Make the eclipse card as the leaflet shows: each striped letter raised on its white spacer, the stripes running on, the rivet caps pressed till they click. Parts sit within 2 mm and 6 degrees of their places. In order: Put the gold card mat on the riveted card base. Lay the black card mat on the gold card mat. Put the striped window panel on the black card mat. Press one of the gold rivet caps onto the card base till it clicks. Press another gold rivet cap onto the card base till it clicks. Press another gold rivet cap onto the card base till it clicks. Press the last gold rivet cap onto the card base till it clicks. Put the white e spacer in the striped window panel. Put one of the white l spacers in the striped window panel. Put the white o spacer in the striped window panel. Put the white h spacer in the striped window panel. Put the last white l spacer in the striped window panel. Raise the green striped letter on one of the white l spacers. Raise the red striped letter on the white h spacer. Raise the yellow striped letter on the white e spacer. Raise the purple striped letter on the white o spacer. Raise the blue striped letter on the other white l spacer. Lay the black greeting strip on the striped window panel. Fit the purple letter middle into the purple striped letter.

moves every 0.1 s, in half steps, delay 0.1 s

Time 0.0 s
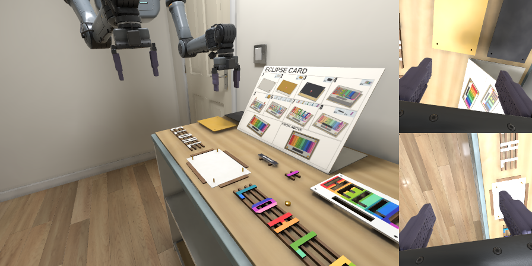C522 R453513404500600500590500543094e397474473 L528538464500600500590500543094e486491544

hold
R496504517500502500500 L493502505500506500500
R490510542500506500500 L485506512500516500500
R484520570500508500500 L474512521500524500500
R480526589499510498500 L467516525500532500500
R477528598502512499500 L463516527500536500500
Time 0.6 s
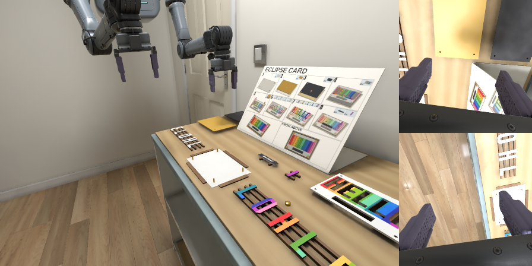C522 R450517418501600499593500537094e391483483 L523540468500600500597500526094e482493548

R477528603502512499500 L461516527500536500500
R478526600502512499500 L462516525500536500500
R476526601502512499500 L463516527500536500500
R478526600502512499500 L463516527500538500500
R478528600502512499500 L463516527500538500500
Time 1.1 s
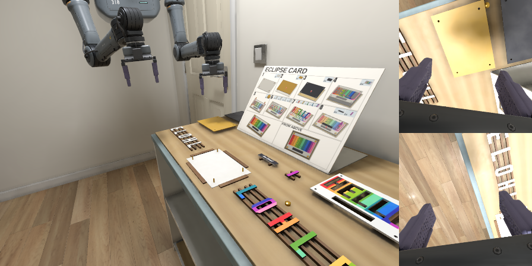C522 R444524446502600500596498526094e376494502 L513545475500600500600500491094e476496557

R478528600499512498500 L463516527501536502500
R476526601499512498500 L463516527501536502500
R476526601502510499500 L463516527500536500500
R478526600502512499500 L464516529500536500500
R478528600502512499500 L466516528500536500500
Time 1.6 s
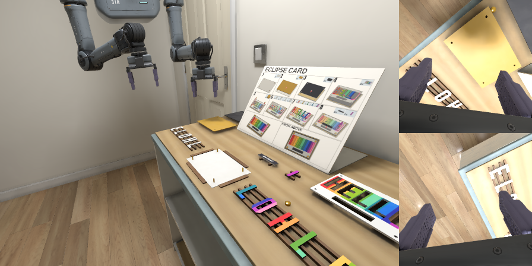C522 R437531474503600500599497515094e358497515 L503549483500600500590500457094e470497566

R476528601502512499500 L463516527500536500500
R478526600502512499500 L463516527500536500500
R479526598501512497500 L463516527500536500500
R480522584501510497500 L463516527500536500500
R483516564502506499500 L463516527500536500500
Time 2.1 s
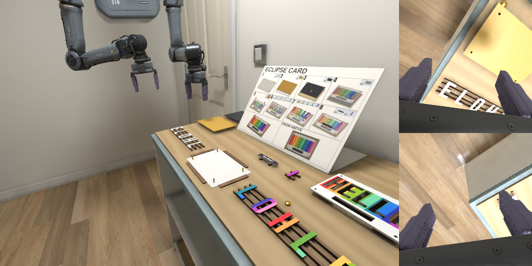C522 R431538500504600500600496504094e341495518 L492553490500600500570500429094e467497575

R491510540500504500500 L463516527500538500500
L463516527501538502500
L463516527501536502500
L463516527500536500500
L466516528500536500500
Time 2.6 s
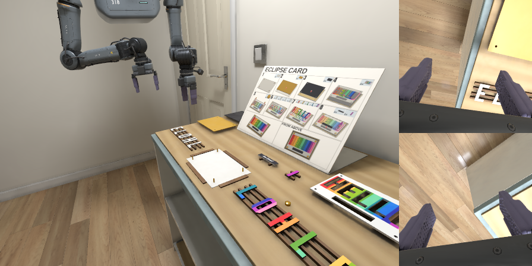C522 R430540505504600500600496502094e339494517 L483557497500600500544500410094e466496582

L463514527500536500500
L462514525500536500500
L463516527501536502500
L470514522501530502500
L477510517500522500500
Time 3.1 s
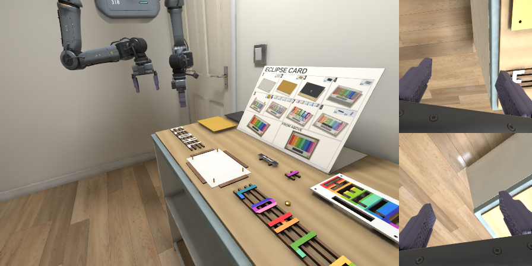C522 R430540505504600500600496502094e339494517 L472562504500600500509500400094e472495590

L485506512500514500500
hold
hold
L500500500500500500500
hold
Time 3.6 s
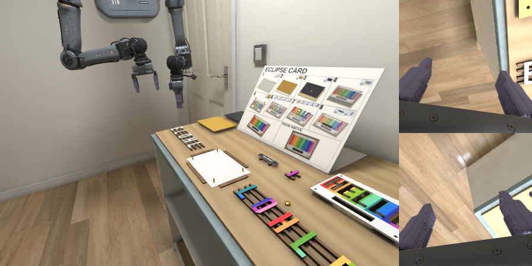C522 R430540505504600500600496502094e339494517 L470563506500600500502500400094e473494592

hold
B501499502
B502497506
B504495511
L499500498 B506492516
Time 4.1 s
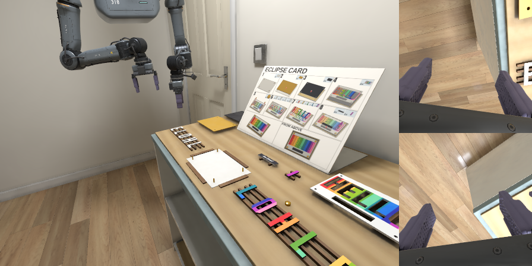C522 R430540504504600500600496503094e339494516 L470563506500600500504500400094e473494592

B509489522
B511487528
B513484534
B515482539
B517480543
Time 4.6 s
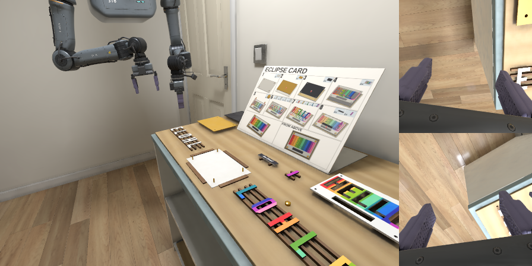C522 R432540498504600500599496514094e339494502 L471563504500600500514500401094e466494590

B519478548
R500500500 B521475552
B523473557
B525472561
B526470565
